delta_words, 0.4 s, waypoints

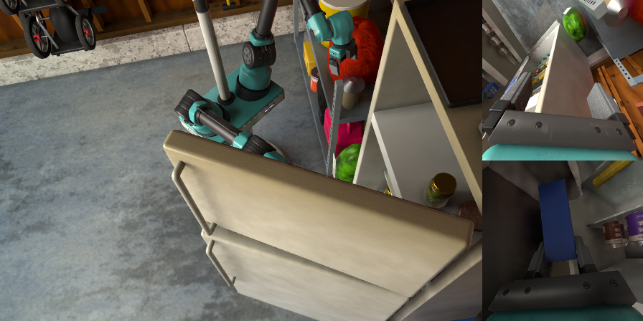R 237 1557 427, 56 70 -46, 63 1 78, 39. L 239 1305 1145, 12 98 -13, 72 0 69, 94. Camera 1742, -11 87 49, 99 13 0

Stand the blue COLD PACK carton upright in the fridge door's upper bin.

R left 4 down 30 near 6 tipaway 0 close 2 L right 0
